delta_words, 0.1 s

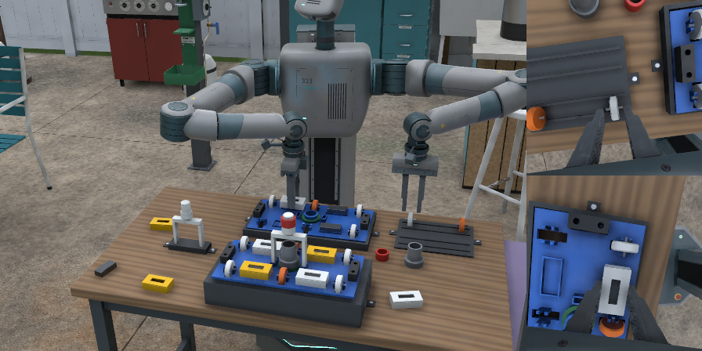R 61 935 1749, -1 100 7, 28 -6 96, 40. L 414 923 1658, -1 100 0, -96 0 27, 32. Base. Camera 994, -2 44 90, 100 4 0

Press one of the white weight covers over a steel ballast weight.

R left 1 down 6 away 3 tipaway 0 close 10 L down 16 away 1 tipaway 0 B500500500
